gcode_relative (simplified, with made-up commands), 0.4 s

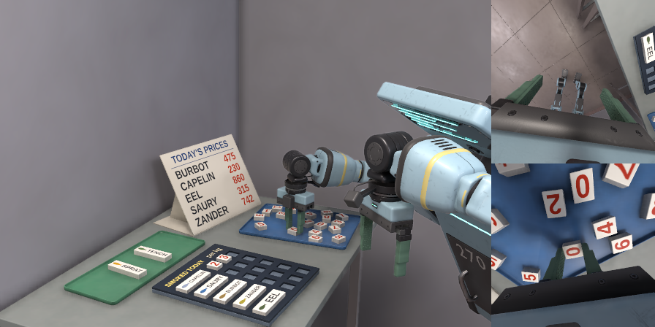R 301 -616 25, 0 0 -100, -46 89 0, 33. L 428 62 249, 0 0 -100, 0 -100 0, 110. Base. Camera 1025 956 741, -32 -90 -28, -94 33 0

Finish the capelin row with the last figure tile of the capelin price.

T1 G91 G1 X4.5 Y2.3 Z24.3 A0.0 B0.0 C0.2 S27.0
